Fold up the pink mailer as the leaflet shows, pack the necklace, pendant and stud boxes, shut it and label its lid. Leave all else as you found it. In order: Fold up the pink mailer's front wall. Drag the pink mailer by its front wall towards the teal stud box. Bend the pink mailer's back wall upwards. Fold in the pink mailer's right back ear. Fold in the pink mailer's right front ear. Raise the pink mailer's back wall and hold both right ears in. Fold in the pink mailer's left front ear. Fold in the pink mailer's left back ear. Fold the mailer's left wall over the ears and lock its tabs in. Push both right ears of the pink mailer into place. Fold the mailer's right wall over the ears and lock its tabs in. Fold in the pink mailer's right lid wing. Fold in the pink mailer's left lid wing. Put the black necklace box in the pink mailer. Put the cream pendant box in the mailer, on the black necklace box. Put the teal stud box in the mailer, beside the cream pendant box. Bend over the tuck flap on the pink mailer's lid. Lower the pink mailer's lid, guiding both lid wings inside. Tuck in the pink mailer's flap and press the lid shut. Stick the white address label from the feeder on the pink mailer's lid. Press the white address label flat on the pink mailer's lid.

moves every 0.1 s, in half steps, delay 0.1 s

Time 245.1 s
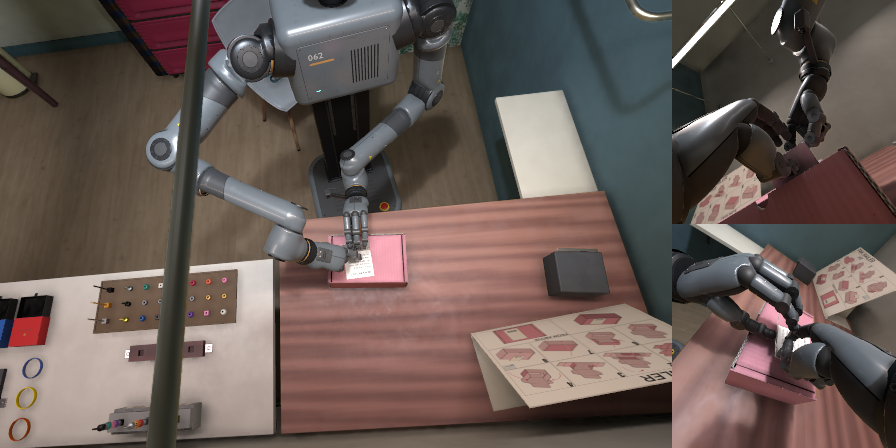C569 R471742314498600509598503482000t535578595i530614618m506540565r487538559e378678365 L486734323506531405498595531031t517480624i525432625m506432625r486432621e543732444

Ri499494503 L500502518t500496500
Ri499493503 L500502520t500496500
L500500518
Ri499493503
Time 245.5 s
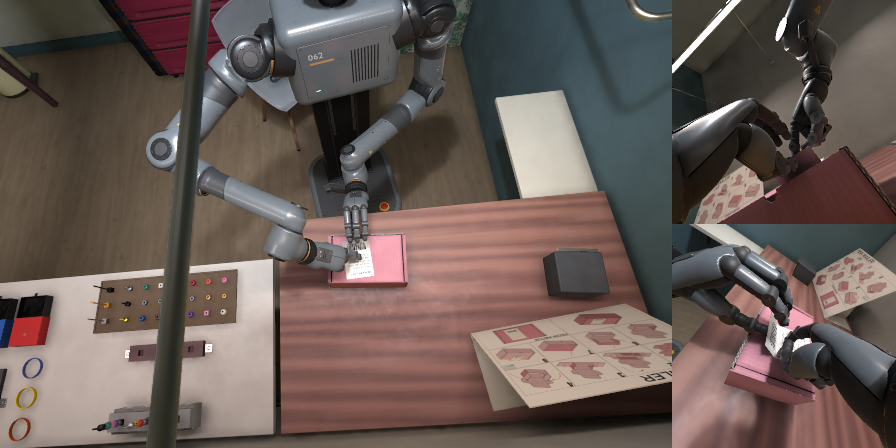C569 R471742314498600509598503482000t535578595i530613619m506540565r487538559e378678365 L486734328506531405498595531027t517475623i525432625m506432625r486432621e544731448

Ri499493503
Ri499492503
hold
Ri499491503
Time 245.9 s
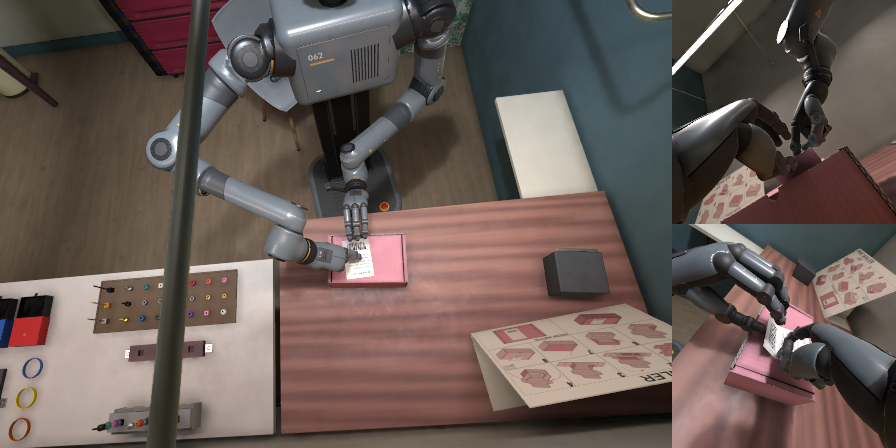C569 R471742314499600509598503482000t535578595i530612620m506540565r487538559e378678365 L486734328506531405498595531026t517475623i525432625m506432625r486432621e544731448

hold
Ri499491503 L502502498
Ri499491503
Ri499490503
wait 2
Ri499490504 L507490537
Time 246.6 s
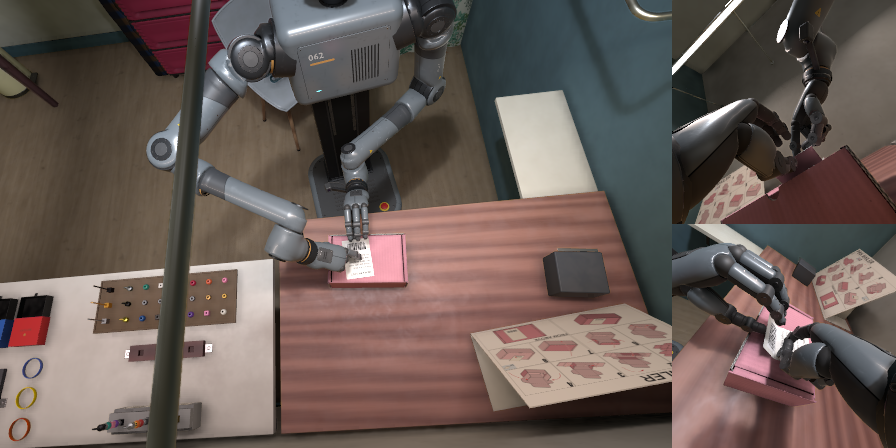C569 R471742314499600509598503482000t535578595i530611620m506540565r487538559e378678365 L486734328506531405498595531026t517475623i525432625m506432625r486432621e544731448

R494508501 L518478576
R494490501i499489504 L535468586e546480575
R496472500i499490503 L543464573e551474566
R500470498i499492502 L529476541e531482538
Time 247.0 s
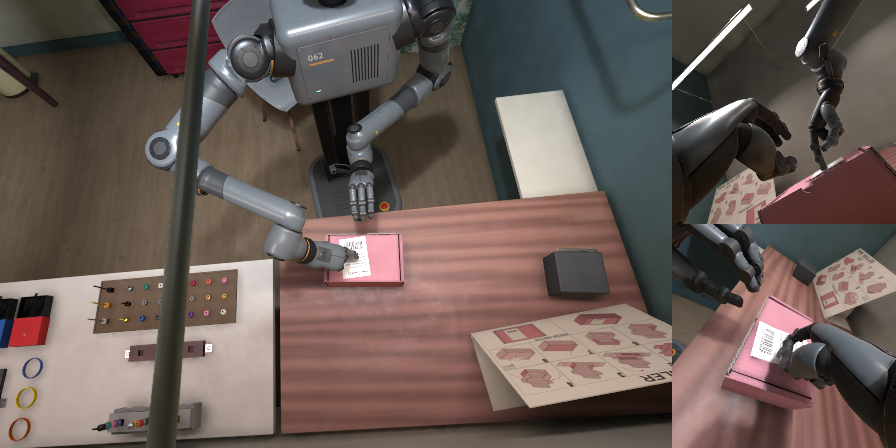C569 R470739314497600510598505482000t535578595i529602624m506540565r487538559e378677365 L493728345506531405498595531026t517475623i525432625m506432625r486432621e553727463

R500480504i501506498 L510492513
R499494538i501509497
R500502568i501509497
R501516554
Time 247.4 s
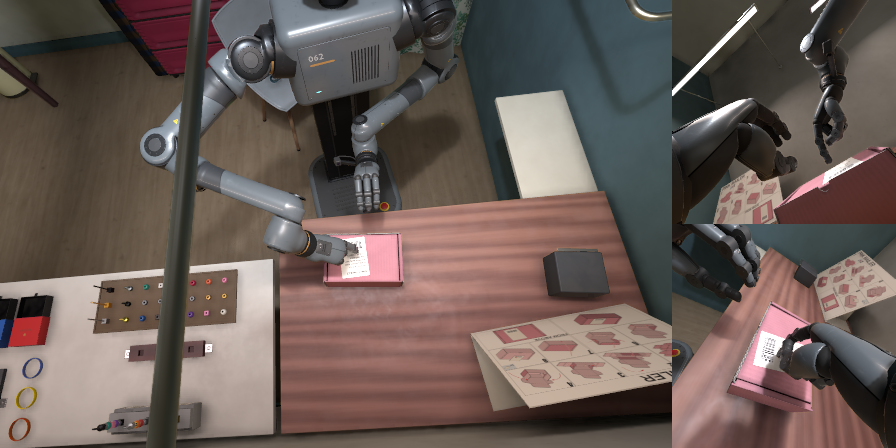C569 R470736320496599510598506482000t535578595i529607622m506540565r487538559e376675366 L494727346506531405498595531026t517475623i525432625m506432625r486432621e554726465

R500528520
R502534502
R502530498e502506500
R500516500
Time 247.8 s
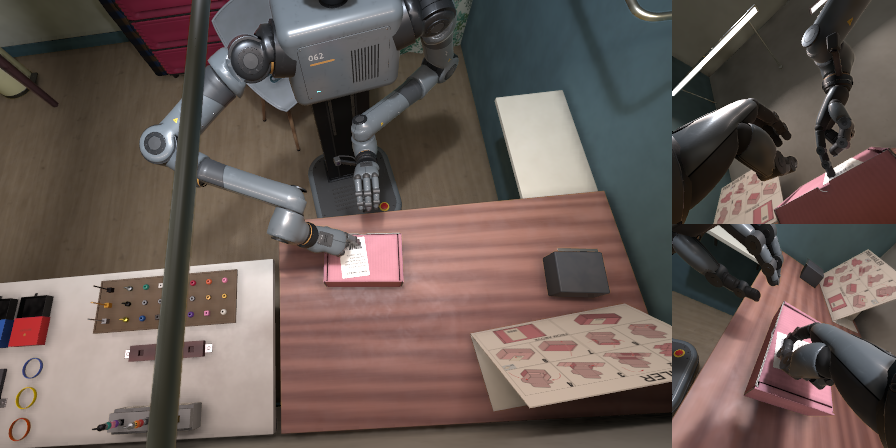C569 R471742324497600509598505482000t535578595i530613620m506540565r487538559e374676369 L494727346506531405498595531026t517475623i525432625m506432625r486432621e554726464

R496512502
hold
R498510500502500504500i499495502 L502500498
Ri499494502
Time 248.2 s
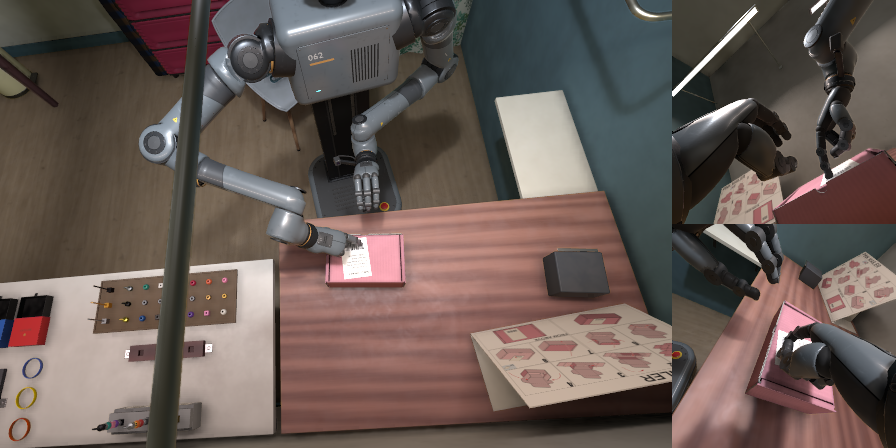C569 R471742324498600509598504482000t535578595i530614619m506540565r487538559e374676369 L494727347506531405498595531026t517475623i525432625m506432625r486432621e554726464

Ri499493503
R498506502 Lt500503500i500497500m500496500r500497500
R498488502i499493503 Lt500508500i501492500m500491500r499491500
R494466501i499492503 Lt500510500i501491500m500490500r499490500
R477450497498500500500
